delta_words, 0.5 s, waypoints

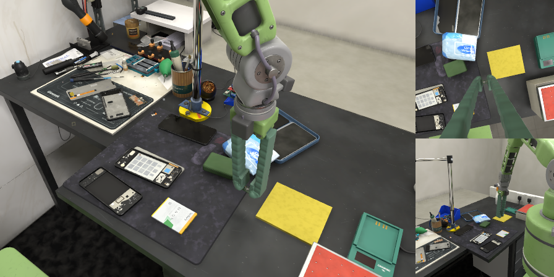R 102 542 462, 7 99 9, 79 -1 -61, 15. Camera 1387, 1 67 74, 100 -2 0

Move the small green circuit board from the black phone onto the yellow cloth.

R right 106 down 33 near 10 tipaway 1 close 1
